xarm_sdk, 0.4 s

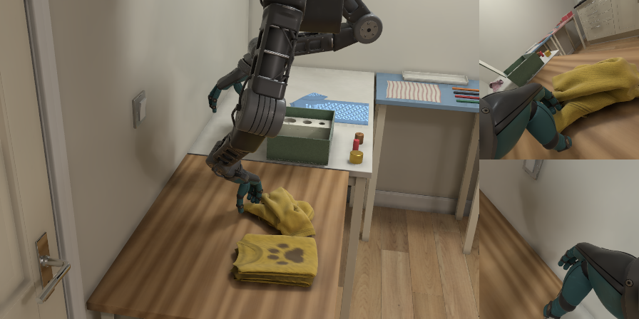R 258 -191 231, -1 0 -100, 97 25 -1, 80, tips 15 -1 124, 21 94 125, 4 94 125, -12 95 122. L 141 107 38, -1 -1 -100, 50 86 -1, 55, tips 15 -12 125, 21 -82 126, 4 -82 125, -12 -83 121. Base. Camera -72 1683 965, 14 -89 -44, -99 -16 2
right.set_servo_cartesian([258.4, -190.6, 230.8, -179.5, 0.1, 104.4])
right.set_gripper_position(707)
right.move_thumb(14.9, -0.7, 124.0)
right.move_index(20.8, 94.4, 125.4)
right.move_middle(4.1, 94.0, 125.2)
right.move_ring(-12.2, 95.1, 121.5)
left.set_servo_cartesian([141.0, 106.6, 37.9, -179.4, -0.1, 149.7])
left.set_gripper_position(489)
left.move_thumb(15.1, -11.9, 124.7)
left.move_index(20.9, -81.9, 125.7)
left.move_middle(4.1, -82.3, 125.3)
left.move_ring(-12.1, -83.3, 121.5)
base.move(0.0, 0.0, 0.0)

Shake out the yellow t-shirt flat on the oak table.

right.set_gripper_position(712)
right.move_thumb(15.0, -1.0, 124.0)
right.move_index(20.7, 94.1, 125.2)
right.move_middle(4.1, 93.4, 125.2)
right.move_ring(-12.2, 95.3, 121.6)
left.set_servo_cartesian([140.3, 106.4, 29.3, -179.5, -0.1, 149.6])
left.set_gripper_position(491)
left.move_thumb(15.2, -11.5, 124.8)
left.move_middle(4.1, -82.4, 125.4)
left.move_ring(-12.2, -83.1, 121.4)
